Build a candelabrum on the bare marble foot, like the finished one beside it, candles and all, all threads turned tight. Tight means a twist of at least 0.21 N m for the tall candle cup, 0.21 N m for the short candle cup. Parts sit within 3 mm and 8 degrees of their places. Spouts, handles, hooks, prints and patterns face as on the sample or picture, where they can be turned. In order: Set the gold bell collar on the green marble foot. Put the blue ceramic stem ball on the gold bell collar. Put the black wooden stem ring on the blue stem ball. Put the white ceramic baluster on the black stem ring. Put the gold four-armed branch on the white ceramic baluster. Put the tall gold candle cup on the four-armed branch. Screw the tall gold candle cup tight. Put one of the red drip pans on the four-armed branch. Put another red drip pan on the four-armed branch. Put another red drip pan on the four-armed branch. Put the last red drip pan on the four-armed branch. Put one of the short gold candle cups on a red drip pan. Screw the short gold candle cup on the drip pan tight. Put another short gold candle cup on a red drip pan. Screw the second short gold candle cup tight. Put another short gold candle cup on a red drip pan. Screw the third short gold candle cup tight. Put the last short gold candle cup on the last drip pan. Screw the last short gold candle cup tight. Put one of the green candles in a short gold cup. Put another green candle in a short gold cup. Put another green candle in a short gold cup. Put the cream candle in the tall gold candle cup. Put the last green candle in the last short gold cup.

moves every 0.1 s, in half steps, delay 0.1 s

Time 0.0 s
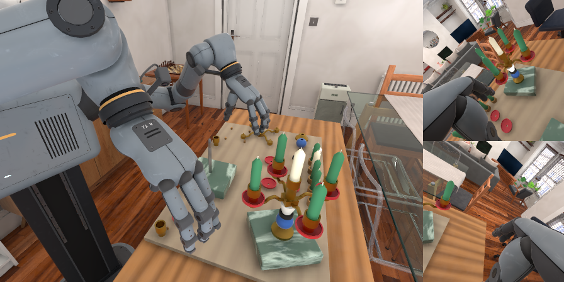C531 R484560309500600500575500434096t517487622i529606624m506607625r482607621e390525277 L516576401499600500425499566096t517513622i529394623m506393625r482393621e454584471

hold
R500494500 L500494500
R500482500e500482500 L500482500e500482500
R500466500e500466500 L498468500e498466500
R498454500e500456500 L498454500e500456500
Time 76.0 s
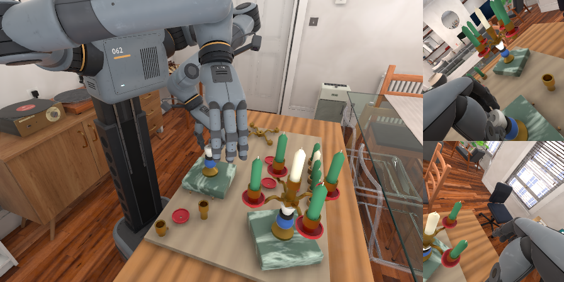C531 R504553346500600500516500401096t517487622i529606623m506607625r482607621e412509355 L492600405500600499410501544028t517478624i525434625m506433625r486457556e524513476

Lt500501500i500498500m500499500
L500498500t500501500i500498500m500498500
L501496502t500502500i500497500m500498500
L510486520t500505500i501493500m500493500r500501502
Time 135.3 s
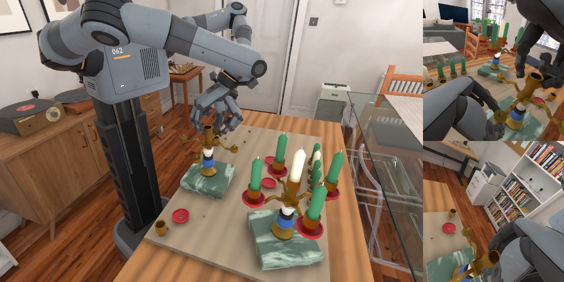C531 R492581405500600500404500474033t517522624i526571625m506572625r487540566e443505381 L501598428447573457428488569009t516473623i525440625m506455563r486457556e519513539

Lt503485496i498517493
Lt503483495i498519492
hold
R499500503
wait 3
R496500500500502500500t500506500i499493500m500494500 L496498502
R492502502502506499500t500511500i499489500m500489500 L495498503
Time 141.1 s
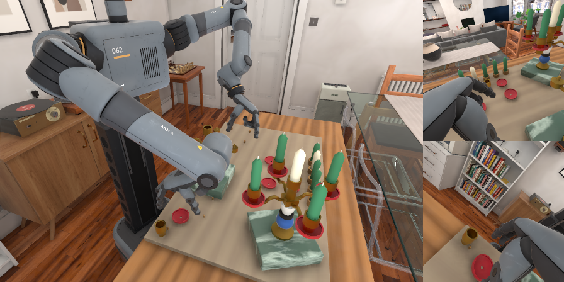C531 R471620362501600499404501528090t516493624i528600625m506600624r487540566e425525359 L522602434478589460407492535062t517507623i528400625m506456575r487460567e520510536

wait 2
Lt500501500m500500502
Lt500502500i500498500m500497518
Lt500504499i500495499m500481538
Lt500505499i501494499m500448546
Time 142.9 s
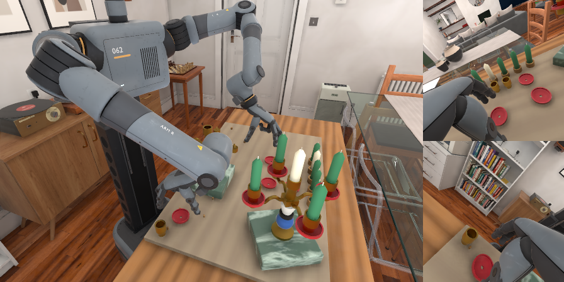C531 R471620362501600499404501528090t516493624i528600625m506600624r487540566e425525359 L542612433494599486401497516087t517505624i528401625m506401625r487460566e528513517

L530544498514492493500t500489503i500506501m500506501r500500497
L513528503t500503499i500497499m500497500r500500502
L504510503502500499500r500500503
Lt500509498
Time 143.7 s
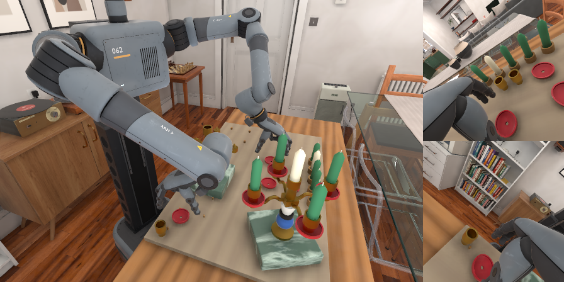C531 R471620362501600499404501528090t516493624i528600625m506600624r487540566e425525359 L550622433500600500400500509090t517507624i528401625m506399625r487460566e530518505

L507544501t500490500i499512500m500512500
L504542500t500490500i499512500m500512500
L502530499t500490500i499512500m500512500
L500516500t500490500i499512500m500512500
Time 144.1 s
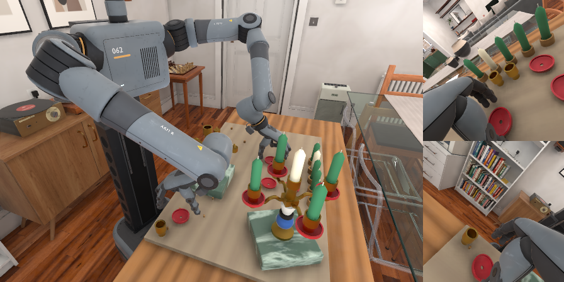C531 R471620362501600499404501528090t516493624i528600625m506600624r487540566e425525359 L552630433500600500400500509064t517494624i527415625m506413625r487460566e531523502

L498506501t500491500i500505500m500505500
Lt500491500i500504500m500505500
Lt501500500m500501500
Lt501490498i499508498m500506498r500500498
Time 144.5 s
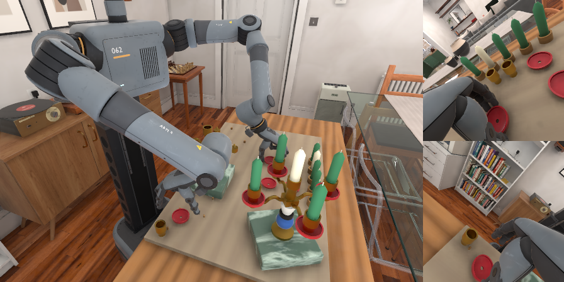C531 R471620362501600499404501528090t516493624i528600625m506600624r487540566e425525359 L551632432500600500400500509048t516488624i526424625m506423625r487460566e531524501

Lt502478496i499513497m500511496r500500497
L501504502t502472495i499514497m500512496
Lt503469494i499515497m500512497r500500497
Li499515497r500500497
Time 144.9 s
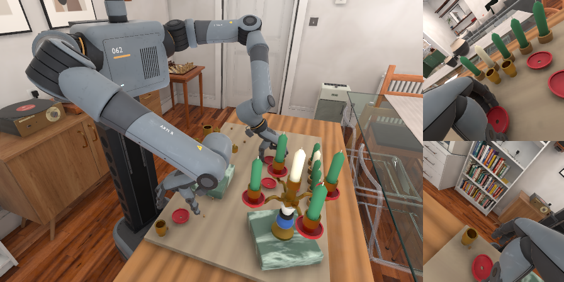C531 R471620362501600499404501528090t516493624i528600625m506600624r487540566e425525359 L551632432499600500400499509044t516488623i526427624m506427623r487460564e531524501

Lt503469494i499516497
Lt503471494i499514497r500500497
L503502501t502475496i499512498m500509498
L503484501t502477496i499511498m500508498r500499497
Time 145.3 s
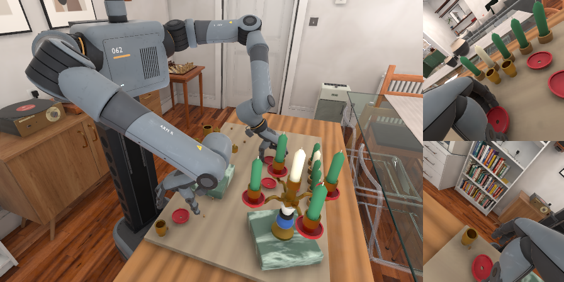C531 R471620362501600499404501528090t516493624i528600625m506600624r487540566e425525359 L551632432499600500400499509043t516488624i526428624m506428624r487460561e531524501

L501460502t502478497m500507498
L484440499499498498500t502484498i499509498m500505498r500499498e497464515
L462430499499496498500t502488499i499507499m500504499r500499498e495460512
L441430499500494500500t502487499i499508499m500505499e494462510
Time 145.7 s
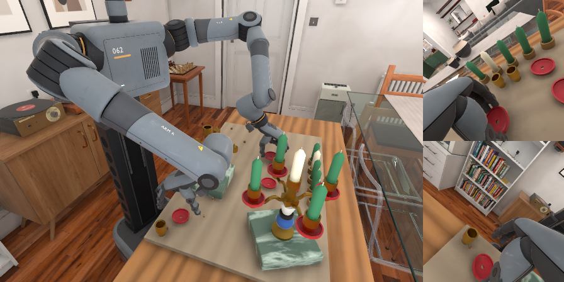C531 R472620362500600499404501528090t516493624i528600625m506600624r487540566e425525359 L551625432500600500400500508044t516487624i526427625m506427624r487459558e530520504

L427434497501494502500t502483498i499510498m500507499r500499499e493468499
L421438495501494502500t502479497i499512498m500508498
L420438493501494502500
L419438494501492502500t502480497i499511498
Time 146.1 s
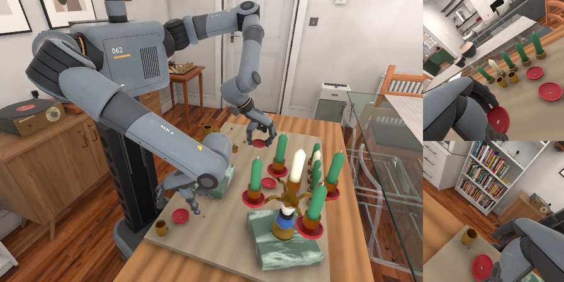C531 R471620362500600499404501528090t516493624i528600625m506600624r487540566e425525359 L536610432500600499400500504044t516488624i526427625m506427624r486458556e529512505

L419438494500492500500t502481498m500507498
L419438494502494499500
L419438494503494501500t502482498i499510498
L419438496501494502500t502483498m500506498
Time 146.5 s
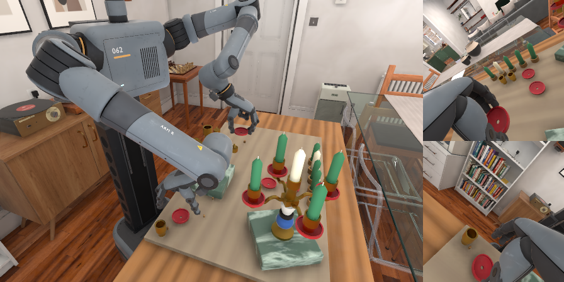C531 R471620362500600499404501528090t516493624i528600625m506600624r487540566e425525359 L518596431500600499400500498044t516488624i526427625m506427624r486457556e527506501

L424442496501494502500
L437462496501494502500
L456486498
L479500497500498500500
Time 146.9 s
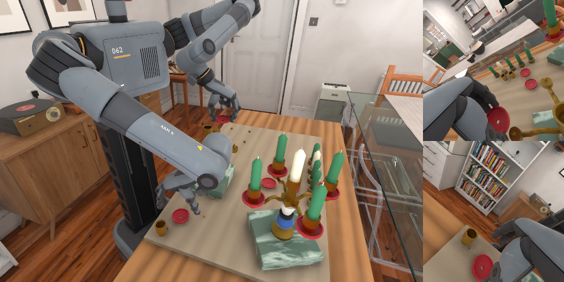C531 R471620362501600499404501528090t516493624i528600625m506600624r487540566e425525359 L503584430500600500400500494044t517488624i526427625m506427624r486457556e525502494

hold
L500500500
hold
Rt500502500i500498500m500498500
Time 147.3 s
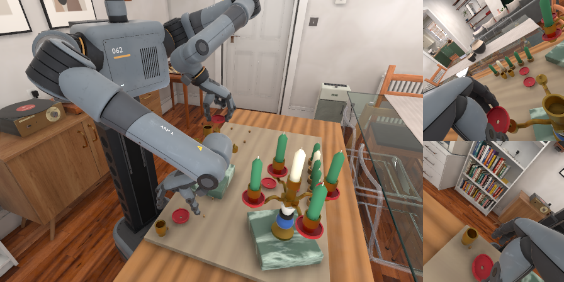C531 R471620362500600499404501528090t516493624i528600625m506600624r487540566e425525359 L500584429500600500400500493044t517488624i526427625m506427624r486457556e525502491

R498516505t500507500i499492500m500492500 L497504495
R497538513501500502500t500512500i499488500m500487500 L497512486
R497548513t500511500i499488500m500487500 L497514486
R499546507t500510500i499488500m500488500 L500512491t501482498
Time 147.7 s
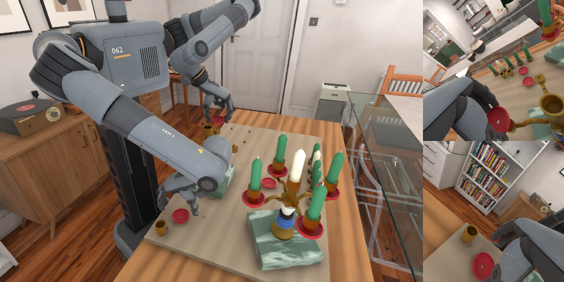C531 R471624363500600500404500528076t516500624i528593625m506593624r487540566e426528359 L499586428500600500400500493044t517488624i526427625m506427624r486457556e525502489

R498532505t500511500i499488500m500488500 L500508496
R497516504t500511500i499488500m500488500
R498506501t500510500i500495500m500495500
Rt500510500i500496500m500496500
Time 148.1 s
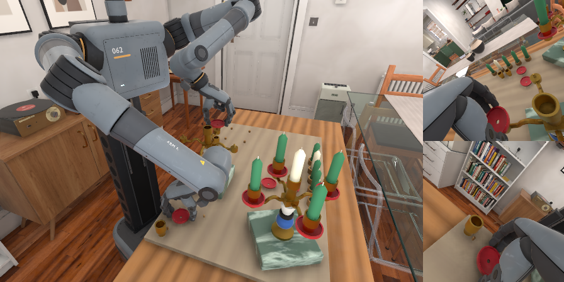C531 R471631364500600500404500529051t517510624i526578625m506578624r487540566e427532360 L499587427500600500400500493044t516488624i526427625m506427624r486457556e525503487

Rt500501500i500498500m500499500
Rt501512499i499493499m500494499r500500499
Rt502523496i499487498m500489497r500500497
Rt502529494i499485497m500488496
Ri499488497r500500497
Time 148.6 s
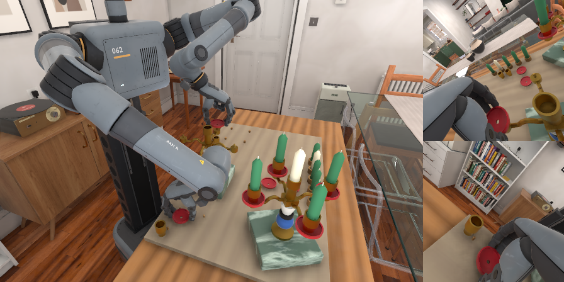C531 R471631364500600499404501529045t517512624i526574625m506573624r487540565e427532360 L499587427500600500400500493044t516488624i526427625m506427624r486457556e525503487

Rt502530493i499484496m500486496r500500497
Rt502529495i499484497
Rt502527495i499485497m500487497r500500497
Rt502524496i499487498m500490498r500500497
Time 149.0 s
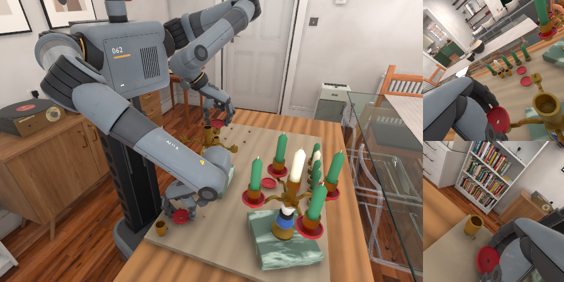C531 R471631364500600499404500529043t516513623i526573624m506571624r487540561e427532360 L499587427500600500400500493044t516488624i526427625m506427624r486457556e525503487

Rt502521497i499489498m500492498 L499502498
Rt501518498i499490499m500493498r500501498 L498506496
Rt501515498i499492498m500494498 L499510498
Rt501514499i499492499r500501499 L501510502
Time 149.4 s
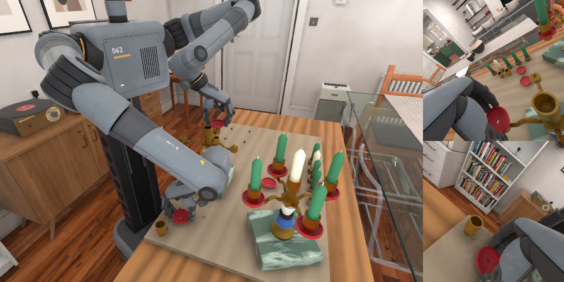C531 R471631364500600499404500529043t516513624i526573625m506571624r487540558e427532360 L499588427500600500400500493044t516488624i526427625m506427624r486457556e525504487

Rt501514499i500493499m500495499r500501499 L501510502
Rt501516499i499492499m500494499r500501499 L501510502
Rt502518498m500493498r500501499 L500512500
Ri499491499r500501499 L500512500
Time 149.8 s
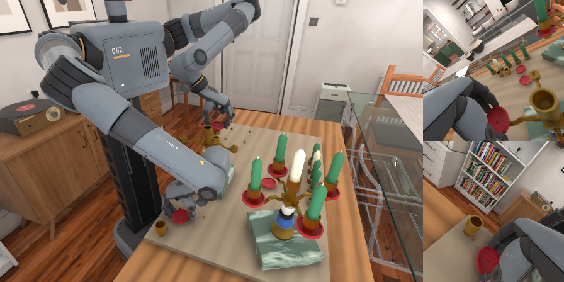C531 R471631364500600499404500529044t516512624i526573625m506571625r487542557e427532360 L499590427500600500400500493044t516488624i526427625m506427624r486457556e525505486

Rt502517498 L500510500t503482498
hold
hold
R496478505500504500500t501516498i499492498m500494498 L499500498t502484498i499509498
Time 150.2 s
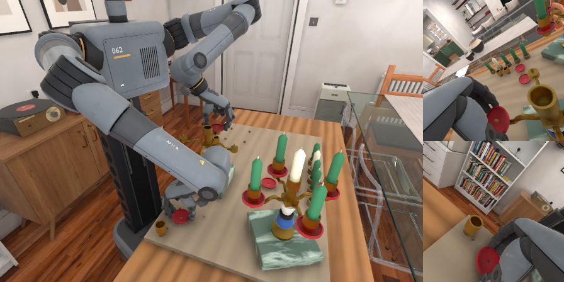C531 R471631364500600499404500529043t516512624i526573625m506571625r486543556e428532360 L499592427500600500400500493044t517488624i526427625m506427624r486457556e525506485

R492450511500510500500 L499498498t500493500i500504500m500502500e497492499
R486422521500518500500t501513499i500493499m500496499 Lt499500500i500499500m500499500
R474410533501526502500m500495499 L498498501t500501500i500499500
R472404537500532500500t502517498i499491498m500494498 Lt500502500i500498500m500498500
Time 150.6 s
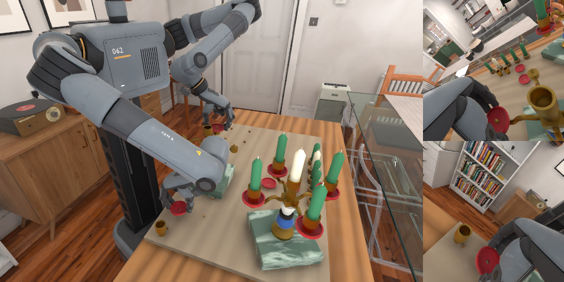C531 R469621367500600499407500536044t516512624i526573625m506571624r486543556e423526358 L499592427500600500400500493046t516489624i526426625m506426625r486457556e525505485

R472404537500532500500m500493498e444436483 Lt500502500i500498500m500498500
R473404539503532501500t501516498 L500498500t500504500i500495500m500495500
R473406540503534501500 L500492500t500508500i501488500m500488500r500501505
R474410545501534502500t501518498 L500472500t500512500i502484500m500484500
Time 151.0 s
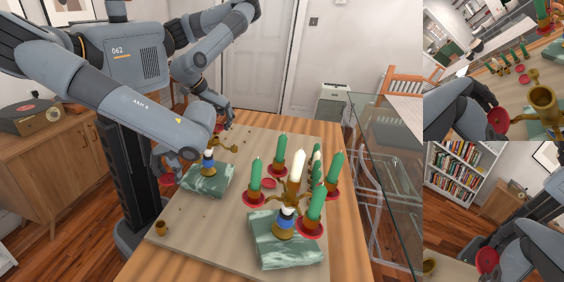C531 R463600375500600499417500556043t517512624i526573625m506571624r486543556e411512354 L499591427500600500400500493051t516491624i526423625m506423624r486457556e525505485

R477414552501536502500 L505452497500502500500t500515499i502482499m500482500r500501505
R486434570501536502500t502519498m500493498 L533456481500518500500t501512499i501487499m500485500r500501505
R500458588501536502500 L564474463500536500500t501505500i501492500r500501505
R525482593501534502500t502518498e515486508 L585490452500548500500i500496500r500501504
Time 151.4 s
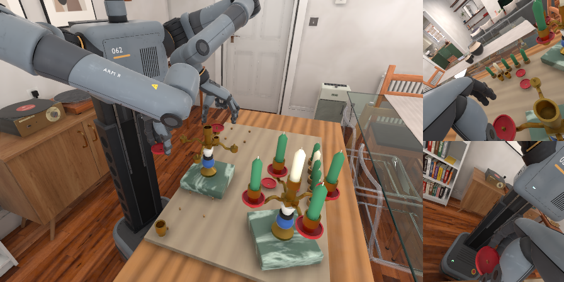C531 R458582387500600499435500576043t516512624i526573625m506571624r486543556e400504353 L502584425500600500400500499087t516507623i528404625m506404625r487459562e525501490

R548496590500534500500e539492511 L594506447500554500500
R562502583500532500500e552500514 L593526448499558498500r500500501
R563506571502530499500e556504517 L583546451499560498500
R548514550502522499500e545508513 L572564456499558498500
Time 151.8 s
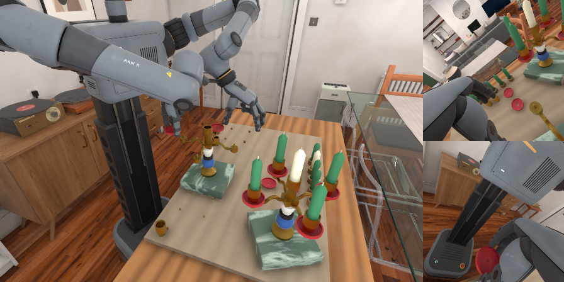C531 R467580407499600499457500590043t517512624i526573625m506571624r486543556e407502355 L521585414500600501407499537091t517507624i528400625m506400625r487460566e526503501

R531520529501514497500 L563578461497556499500
R514516513 L553588466498556501500
R504506503500502500500 L548594471500554500500
R500500500500500500500 L543592474497548499500
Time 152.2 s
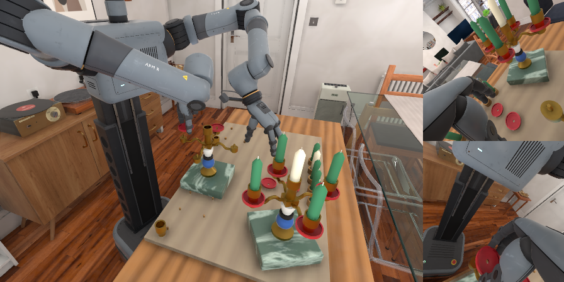C531 R474583414499600500468500595043t517512624i526573625m506571624r486543556e414504357 L535601405500600501431499573091t517507624i528400625m506400625r487460566e529512502

L536586477497540499500
R500500500 L522570486497526499500
L511552495498514501500
L502528499
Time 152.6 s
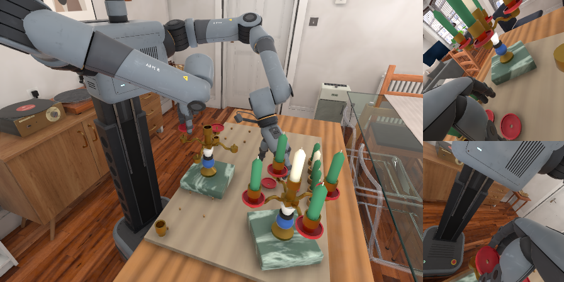C531 R474583414499600500468500595043t517512624i526573625m506571624r486543556e414504357 L543618401500600500455500590091t517507624i528400625m506400625r487460566e530523497

L500510500
hold
hold
R491506500 L498520496t500497500i500503500m500503500
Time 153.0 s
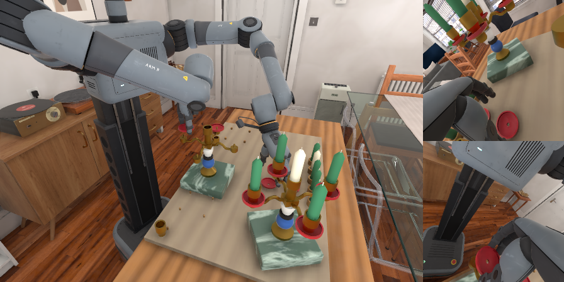C531 R474583414499600500468500595043t517512624i526573625m506571624r486543556e414504357 L543622400500600500458500591091t517507624i528400625m506400625r487460566e530525496

R483510497 L497538495t500492500i499508500m500508500e498514479
R485512497 L498544496t500488500i499512500m500512500
R490510498 L499538498t500490500i499511500m500512500
R496506500 L500528500t500490500i499511500m500512500
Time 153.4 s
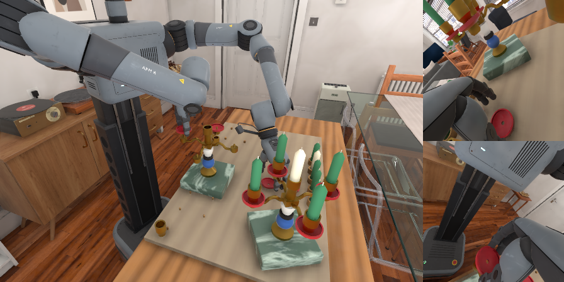C531 R471585414499600500468500595043t517512624i526573625m506571624r486543556e412505356 L543628400499600500458500591076t517500624i528407625m506407625r487460566e530528493

L500514500t500489500i499511500m500512500
Lt500490500i499511500m500512500
Lt500490500i500505500m500505500
Rt501517498 Lt500490500i500505500m500505500
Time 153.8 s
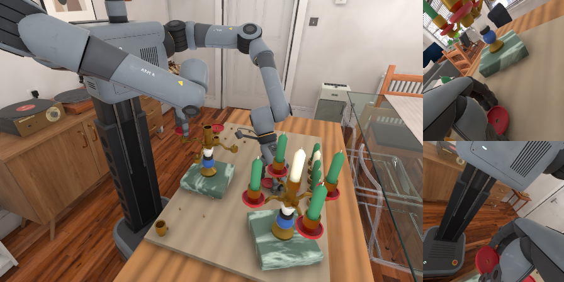C531 R471586414499600500468500595043t517512624i526573625m506571624r486543556e412505356 L542632400499600500457500591053t517491624i526421625m506422625r487460566e530530492

L502504499t500499500m500502500
L502504499499500498500t501488499i499508499m500507499r500500498
Lt502477496i499511497m500511496r500500497
Lt502470494i499513497m500513496
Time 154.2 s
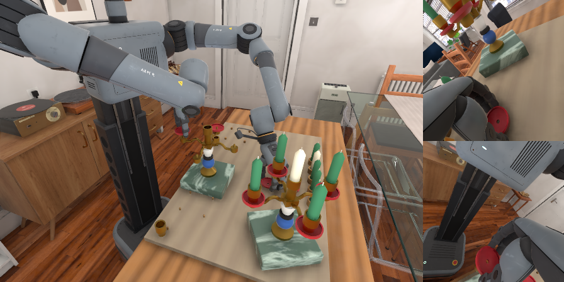C531 R471586414499600500468500595043t516512624i526573625m506571624r486543556e412505356 L542632400500600500457500591047t517489624i526426625m506426625r487460566e530530492

Lt502470494m500511496r500500497
Lt502468493i499514497m500514496r500500497
Lt502470493m500513496
Lt502472495i499513498m500513497r500500497
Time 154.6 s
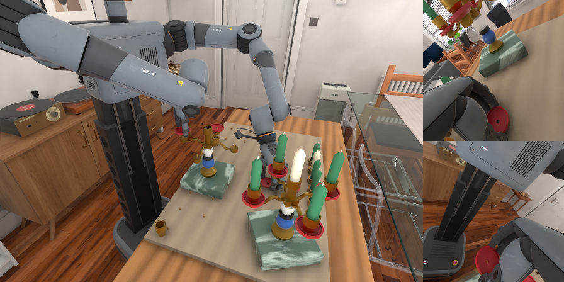C531 R471586414499600500468500595043t516512624i526573625m506571624r486543556e412505356 L542632400500600500458500591043t516487624i526428624m506428624r487460562e530530492

Lt502475495i499512498m500512497
R501500497 Lt502477496i499510498m500510497r500499497
Lt502481497i499508498m500509497
Lt501488499i500505499m500505499r500499497
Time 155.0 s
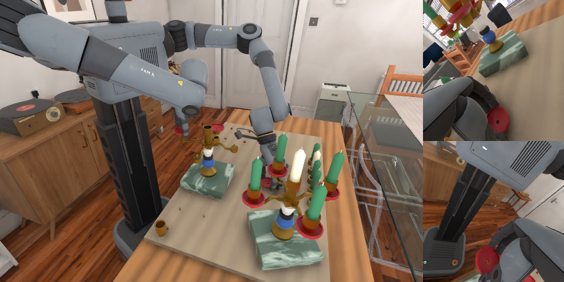C531 R471586414499600500468500595043t516512624i526573625m506571624r486543556e412505356 L542632400500600500457500591044t516488623i526428625m506428625r487459559e530530492

R502500499 Lt501490499i500504499m500504499
Lt501485499i500506499m500506499r500499499
Lt502481498i499508499m500508498
R500502500 Lt502478497i499509498m500509497r500499500
R499506498 Lt502478497
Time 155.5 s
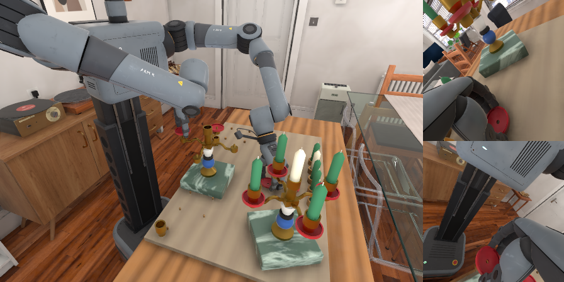C531 R471586414499600500468500595043t516512624i526573625m506571624r486543556e412505356 L542632399500600500458500591044t516488623i526428625m506427625r486458556e530530492

R500510500 Lt502479497
R501510502 Lt502480498
R502508504
R503510501
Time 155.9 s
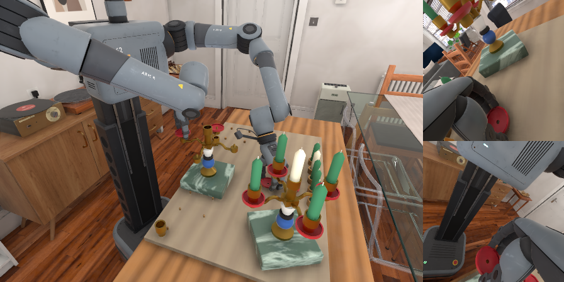C531 R471588414499600500467500595043t516512624i526573625m506571624r486543556e412506356 L542632399500600500458500591044t516488624i526428624m506428624r486457556e530530492

R501512497
R501510497
R500510500
hold
